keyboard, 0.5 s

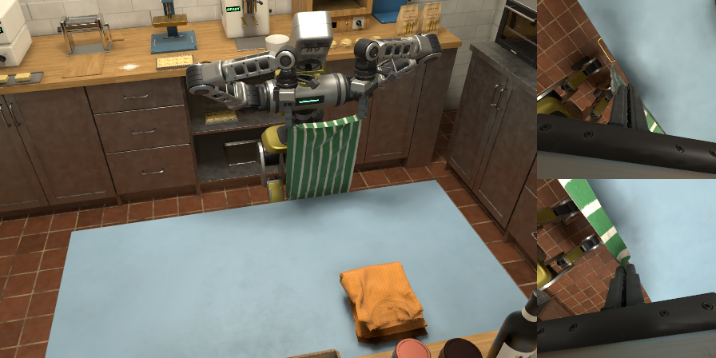R 46 771 1273, 3 99 -13, -8 -13 -99, 3. L 290 772 1318, 3 99 -13, -55 -9 -83, 2. Base. Camera 1932, -2 62 79, 100 2 0

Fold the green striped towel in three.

R> d10 f25 s51 k2 z2 L> d10 f24 s51 k1
